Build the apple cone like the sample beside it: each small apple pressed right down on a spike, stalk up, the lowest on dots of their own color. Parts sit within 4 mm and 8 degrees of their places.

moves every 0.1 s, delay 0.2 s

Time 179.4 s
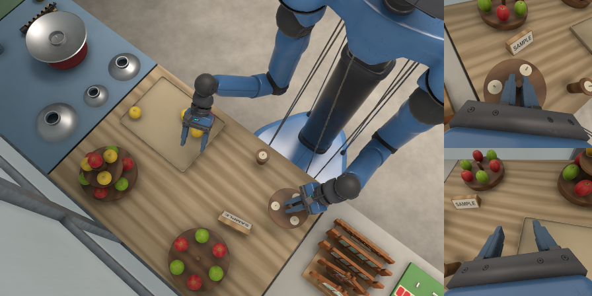C571 R472813361477572434406501534061e550812422 L553815305433573486479500598015e642811362

R493501555501512500500 L458477477
R492501554501513500500 L453488475
R492501555502514499500 L451495475499500501500
R492501556502514499500 L452498475
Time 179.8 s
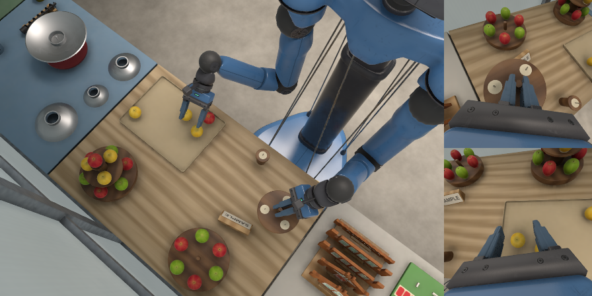C571 R469813385466572440413501549061e558811423 L540800298434574486479500598015e623810345

R493501557501514500500 L452500475
R493501556501515500500 L452500474
R493501554501515499500 L452500474
R493500551501513499500 L451500474
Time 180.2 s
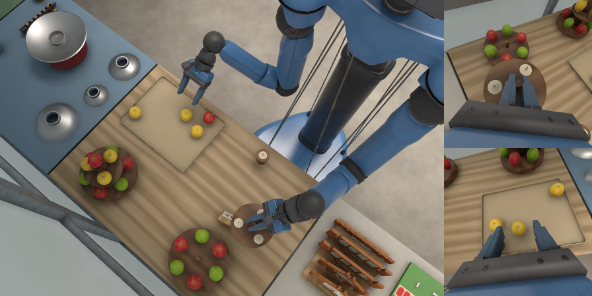C571 R466813409455573449425500566061e558811421 L518799287433573486480500598015e607804334

R495500539501510500500 L451500474
R497501524501506500500 L452500474
R499500512501503500500 L454501475
R500500504 L457503477
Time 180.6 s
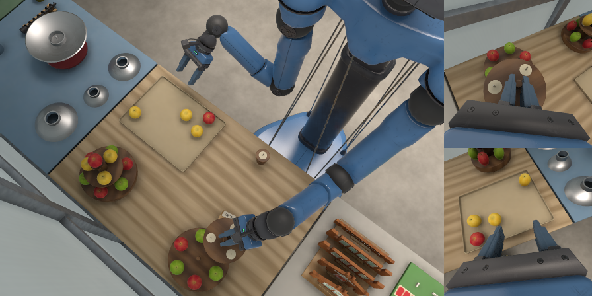C571 R463813429447574459439500579061e554811421 L496799275433573486479500598015e592794324

L469506483
R500500500 L482507489
L493504495
L499501499
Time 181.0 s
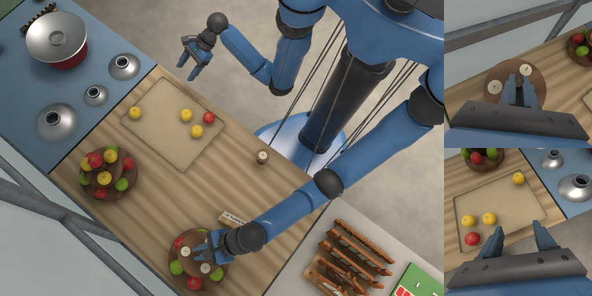C571 R463813432446574461441500581061e554811421 L478800266433573486480500598015e580782317

hold
hold
L501507499
L501514499
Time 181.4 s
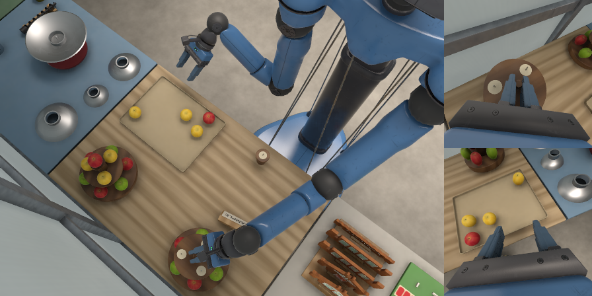C571 R463813432446574461441499581061e554811421 L476801264433573486479500598015e579780316

L501516500
L501515500
L501516500
L500517500
